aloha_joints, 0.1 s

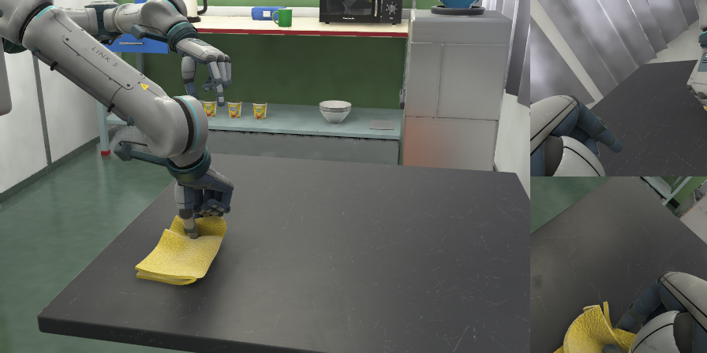R joints 113 -15 2 58 -155 67 55, 596 16 16, 1 -10 -100, -11 99 -10, 0, tips 17 41 119, 17 61 122, 7 33 70, -8 29 65, -17 31 57. L joints 136 97 49 131 59 53 -162, 500 246 173, 22 -22 -95, -94 20 -27, 26, tips 15 -17 122, 15 -79 123, 6 -37 87, -9 -32 79, -18 -32 71. Torso joints 694. Camera 1048 -745 436, -37 86 -35, 92 40 0
[2.382, 1.694, 0.847, 2.291, 1.032, 0.931, -2.827, 0.28, 0.015, -0.017, 0.122, 0.015, -0.079, 0.123, 0.006, -0.037, 0.087, -0.009, -0.032, 0.079, -0.018, -0.032, 0.071, 1.973, -0.268, 0.033, 1.011, -2.707, 1.175, 0.966, 0.00, 0.017, 0.041, 0.119, 0.017, 0.061, 0.122, 0.007, 0.033, 0.070, -0.008, 0.029, 0.065, -0.017, 0.031, 0.057, 0.694]

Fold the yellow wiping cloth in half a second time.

[2.382, 1.688, 0.845, 2.287, 1.034, 0.928, -2.824, 0.28, 0.015, -0.017, 0.122, 0.015, -0.079, 0.123, 0.006, -0.037, 0.087, -0.009, -0.032, 0.078, -0.017, -0.033, 0.071, 1.970, -0.262, 0.033, 1.011, -2.709, 1.180, 0.960, 0.00, 0.017, 0.048, 0.116, 0.019, 0.047, 0.118, 0.007, 0.032, 0.071, -0.008, 0.029, 0.063, -0.016, 0.031, 0.057, 0.694]
